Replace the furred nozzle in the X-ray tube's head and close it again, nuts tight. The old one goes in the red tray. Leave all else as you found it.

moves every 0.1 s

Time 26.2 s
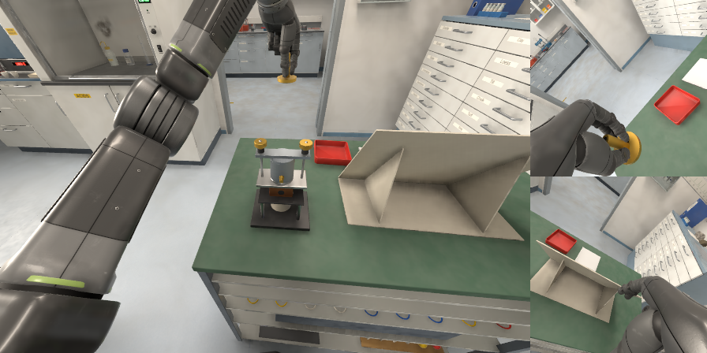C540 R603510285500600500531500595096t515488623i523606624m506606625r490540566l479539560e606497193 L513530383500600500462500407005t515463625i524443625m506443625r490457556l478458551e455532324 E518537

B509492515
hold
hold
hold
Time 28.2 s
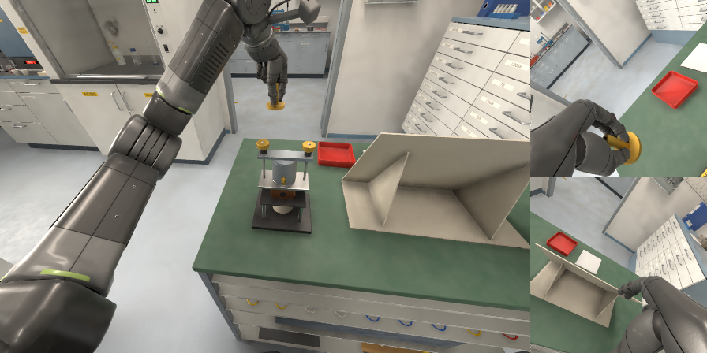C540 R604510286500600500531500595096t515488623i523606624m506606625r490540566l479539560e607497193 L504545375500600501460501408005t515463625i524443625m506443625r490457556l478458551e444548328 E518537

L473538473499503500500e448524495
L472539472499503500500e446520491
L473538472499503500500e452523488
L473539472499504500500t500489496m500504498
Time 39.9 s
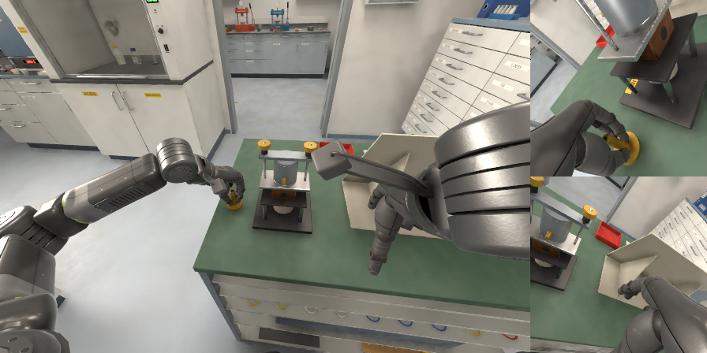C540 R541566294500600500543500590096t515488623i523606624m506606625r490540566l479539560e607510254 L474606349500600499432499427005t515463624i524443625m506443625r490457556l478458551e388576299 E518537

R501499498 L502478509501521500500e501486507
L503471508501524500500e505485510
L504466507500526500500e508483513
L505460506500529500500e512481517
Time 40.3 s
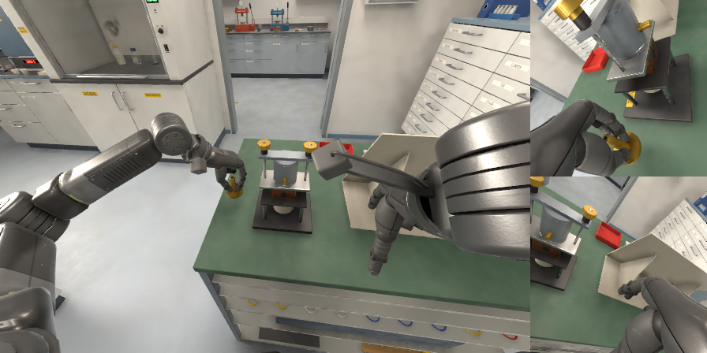C540 R541566294500600500543500590096t515488623i523606624m506606625r490540566l479539560e607511254 L475595352500600500412500453005t515463624i524443625m506443625r490457556l478458551e389571303 E518537

L505455505500530500500e516479520
L506450503500531500500e518475521
L506448501500530500500e520471521
L505447499500529500500t501489497e522468520
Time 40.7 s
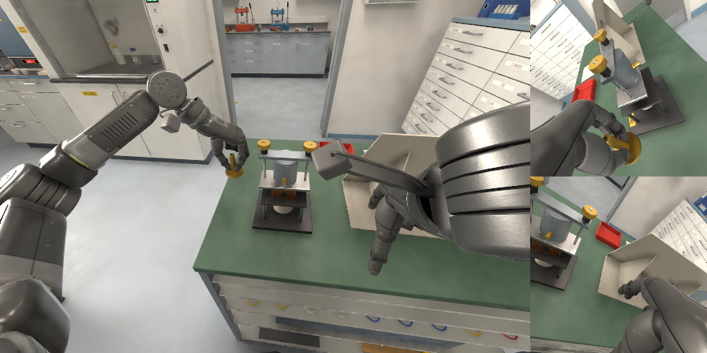C540 R541566293500600500543500590096t515488623i523606624m506606625r490540566l479539560e607510253 L477577354500600500400500491005t515463624i524443625m506443625r490457556l478458551e396561311 E518537

L505448498500528500500e523467518
L504450497500525500500e523466515
L504453496500523500500e522466512
Re499497498 L503455496500520500500e522467510
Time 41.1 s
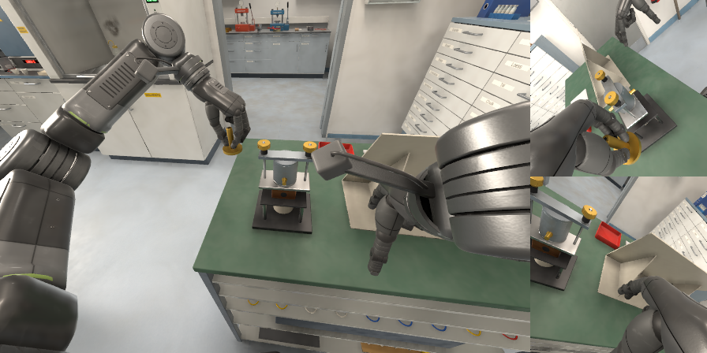C540 R541566293500600500543500590096t515488623i523606624m506606625r490540566l479539560e607510253 L478558353500600500403500524005t515463625i524443625m506443625r490457556l478458551e405548317 E518537

L502460495500518500500e521470508
L502465495500515500500e519474506
L501472495500512500500e514480504
L501480496501508500500e511483502
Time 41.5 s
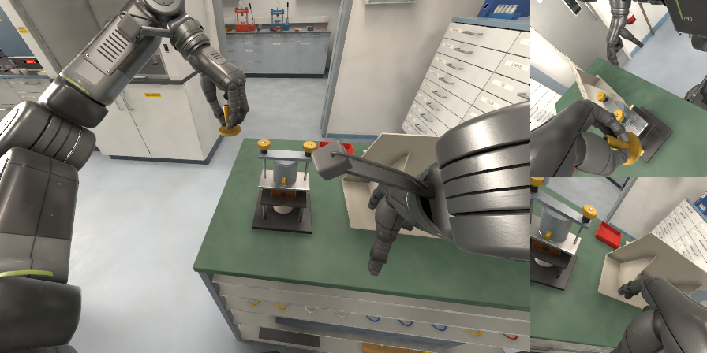C540 R541566293500600500543500590096t515488623i523606624m506606625r490540566l479539560e607510253 L478546352500600500409500542005t515463625i524443625m506443625r490457556l478458551e412538319 E518537

L501487498501504500500
L501494498500502500500
hold
hold
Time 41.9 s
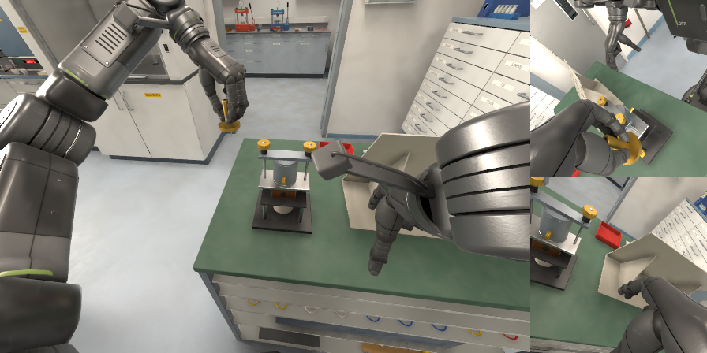C540 R541566293500600500543500590096t515488623i523606624m506606625r490540566l479539560e607510253 L478544351500600500411500545005t515463625i524443625m506443625r490457556l478458551e413536319 E518537

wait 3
L500498498
L501498497
hold
hold
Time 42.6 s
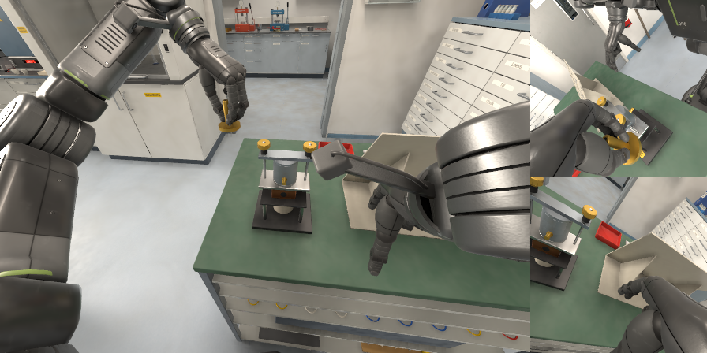C540 R541566293500600500543500590096t515488623i523606624m506606625r490540566l479539560e607510253 L479544351500600500411500545005t515463625i524443625m506443625r490457556l478458551e413536319 E518537

hold
L500503498500499500500
L499508496500498500500
L497517494500496500500
L497524493500493500500
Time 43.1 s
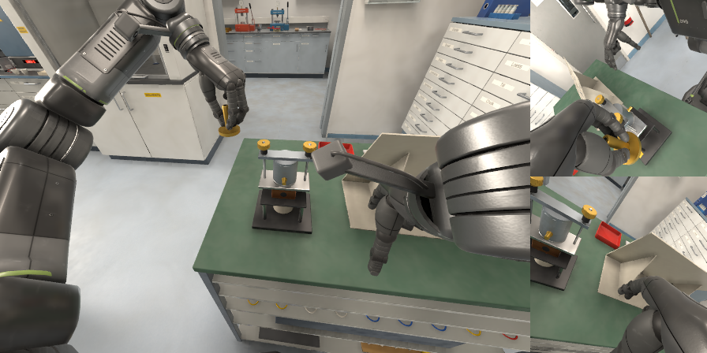C540 R541566293500600500543500590096t515488623i523606624m506606625r490540566l479539560e607510253 L478547350500600500409500543005t515463625i524443625m506443625r490457556l478458551e410538318 E518537

L495532491500489500500
L495535489500486500500e469517484
L493536487501483500500
L494535487500482500500t502488496
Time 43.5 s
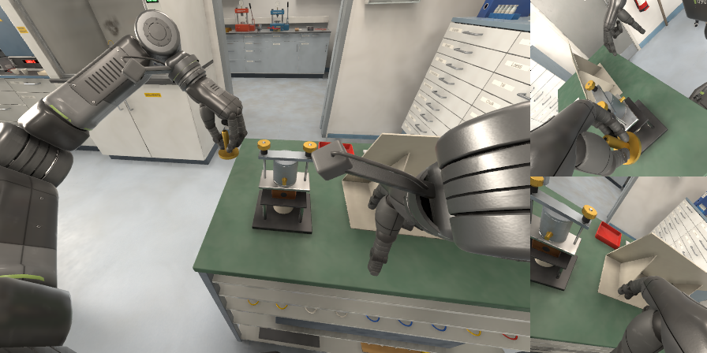C540 R541566293500600500543500590096t515488623i523606624m506606625r490540566l479539560e607510253 L476561347500600500403500526005t515463625i524443625m506443625r490457556l478458551e399545313 E518537

L494535487500481500500
L494534487500480500500
L494533488500480500500
L494533488500481500500
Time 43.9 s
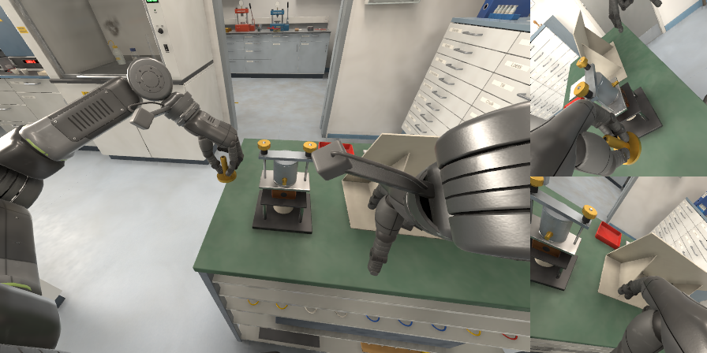C540 R541566294500600500543500590096t515488623i523606624m506606625r490540566l479539560e607510253 L473575343500600500400500500005t515463625i524443625m506443625r490457556l478458551e389550305 E518537

L496535490500481500500
L497536493500481500500
L498537495500482500500
L499539497500484500500
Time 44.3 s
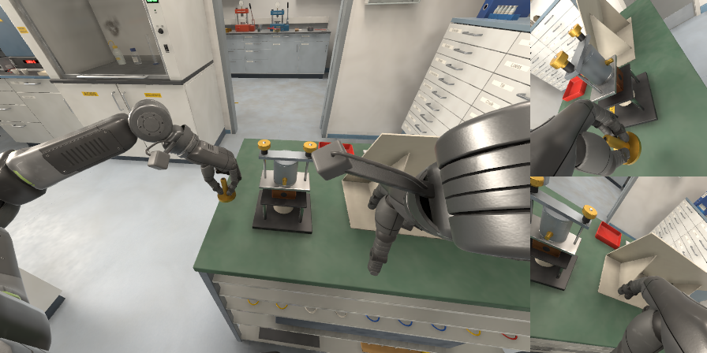C540 R541566294500600500543500590096t515488623i523606624m506606625r490540566l479539560e607510253 L472590340500600500403500475005t515463625i524443625m506443625r490457556l478458551e382554298 E518537

L500539498501487500500e493505491
L500537498501490500500
L501530499501494500500
L501523499500497500500
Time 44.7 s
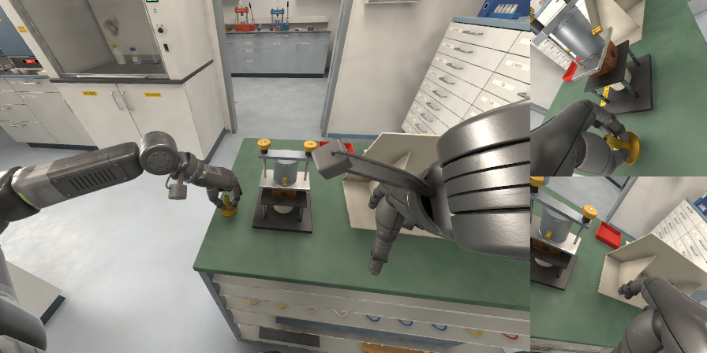C540 R541566293500600500543500590096t515488623i523606624m506606625r490540566l479539560e607510253 L471603339500600500408500462005t515463625i524443625m506443625r490457556l478458551e380556295 E518537

L501515499
L501509499
hold
hold
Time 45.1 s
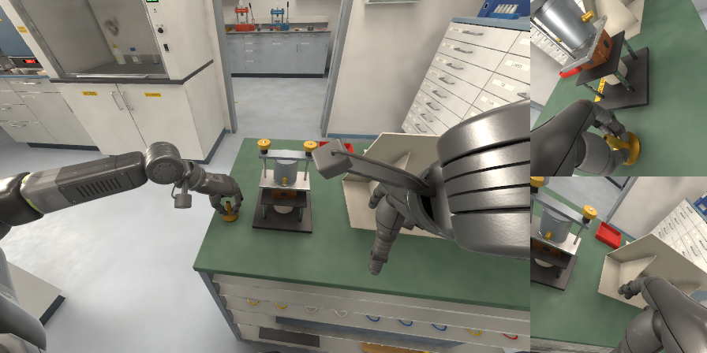C540 R541566293500600500543500590096t515488623i523606624m506606625r490540566l479539560e607510253 L471609340500600500408500461005t515463625i524443625m506443625r490457556l478458551e380557295 E518537

L500500499
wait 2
Rt500505501i500491501m500494500 Lt501494498i499504498m500502499
Rt500511501i500486501m500489500 Lt500501500i500501500m500501500
Rt500511501i501486500m500488500 Li500499500m500499500
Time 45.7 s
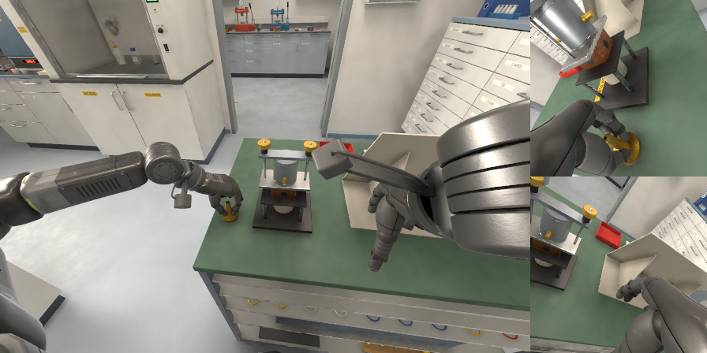C540 R541566293500600500543500590085t515496624i523594625m506598625r490540566l479539560e607510253 L471609340500600500408500461007t515464625i524442625m506443625r490457556l478458551e380557295 E518537

Rt500513500i501489500m500488500 Lt500501500i500498500m500498500
Rt500512500i500488500m500488500 Lt500501500i500498500m500497500
Rt500512500i500487500m500488500 Lt500502500i500497500m500497500
Rt500513500i500490500m500488500 Lt500509500i500492500m500491500r500500503l500501503
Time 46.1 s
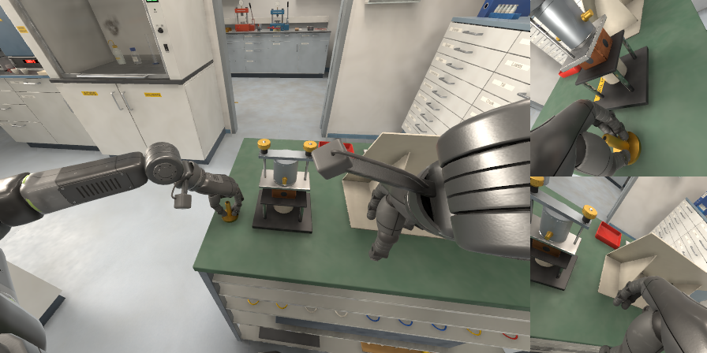C540 R541566293500600500543500590055t515510624i524578625m506583625r490540566l479539560e607510253 L471609340500600500408500461012t514466625i524439625m506439625r490457556l478458551e380557295 E518537

Rt500510500m500495500 Lt500509499i500492500r500501504
Rt500503500m500495500 Lr500502507l501502506
Rt500502500m500496500 Lt501503500l500501503
Rt501510498i499494499m500493498r500500499l500500499 Lr500499503l500500503
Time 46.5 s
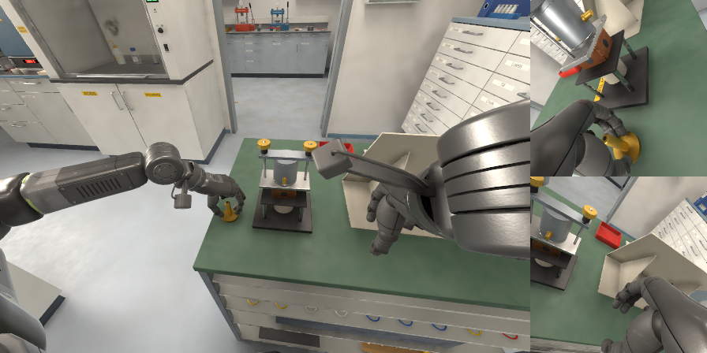C540 R541566293500600500543500590043t515517624i524575625m506576625r490540566l479539560e607510253 L471609340500600500408500461028t515475624i524432625m506432625r490459563l478460556e380557295 E518537

Rt500501500i499500500m500498500r499500500 Lr500500502l500500502
Rt500499500i500501500r499500500 Lr500500502
Rr500500501 Lr500501502
Rm500501500 L501498499l501500501
hold
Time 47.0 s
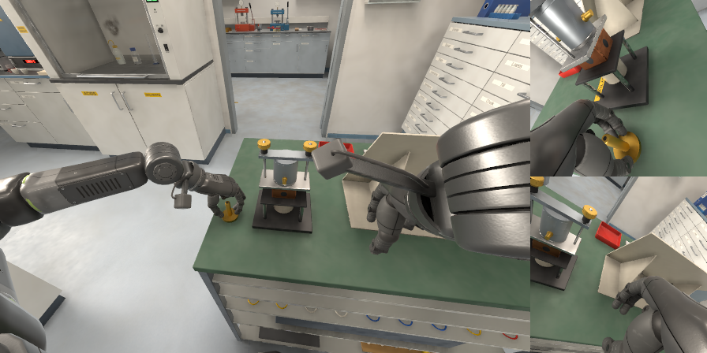C540 R541566293500600500543500590041t515519624i524575625m506575625r490540566l479539559e607510253 L471609340500600500408500461028t515475625i524432625m506432625r490460565l478460558e380557295 E518537

L501495499
Rr500500499 L501489499l500501501
L501480499
L501472499
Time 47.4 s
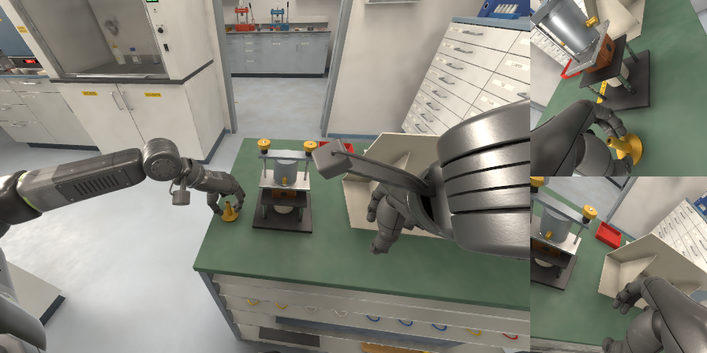C540 R541566293500600500543500590041t515519624i524575625m506575625r490540566l479539559e607510253 L471606339500600500408500461028t515475625i524432625m506432625r490460566l479461559e380556295 E518537

Rl500500501 L501465499500501501500
L501459499500503501500
L503453498500508500500
L505446496500514500500e509486511
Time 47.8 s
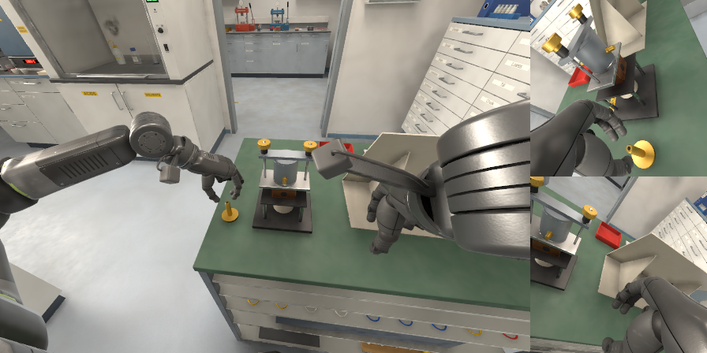C540 R541566293500600500543500590041t515518624i524575625m506575625r490540566l478539560e607510253 L471590339500600500406500465028t515475625i524432625m506432625r490460566l479461560e381554296 E518537

R501496500 L509444491500520500500e514484516
R500490500 L514444486500525500500e518483520
R498482506500501500500 L521450481500528500500
R495475515500502500500 L527455479500529500500
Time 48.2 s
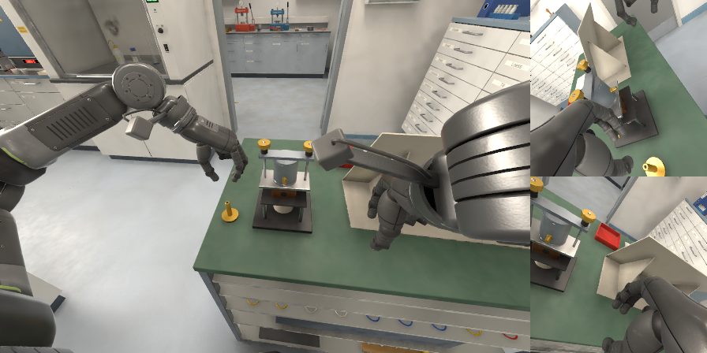C540 R540563294500600500544500590041t515518624i524575625m506575625r490540566l478539560e606508253 L476570335500600501400500495028t515475625i524432625m506432625r490460566l479461560e387548303 E518537

R489474529500504500500 L534459484499529500500
R483477543500505500500 L539462493499529501500
R479480554501506500500 L539465507500527501500
R477482559501507500500e459493529 L534468520500524500500
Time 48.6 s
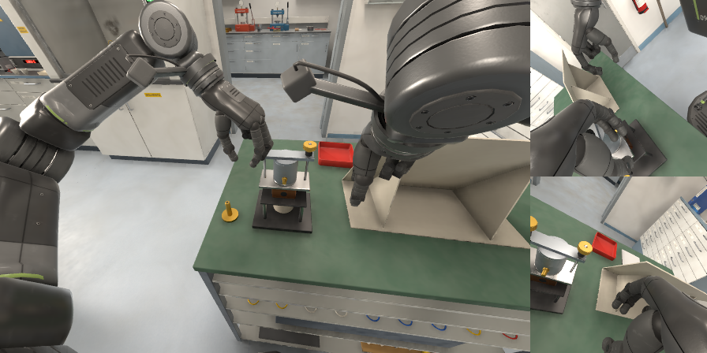C540 R534554310500600499549500587041t515518624i524575625m506575625r490540566l478539560e596505260 L490555332499600500406499533028t515475625i524432625m506432625r490460566l479461560e405541316 E518537

R477482560501508500500e455494528 L525474529500519500500
R476481559501508500500e452497527 L515480531500514500500
R478485553501506500500e456502524 L508490525500509500500
R482490543501504500500 L503500515500505500500
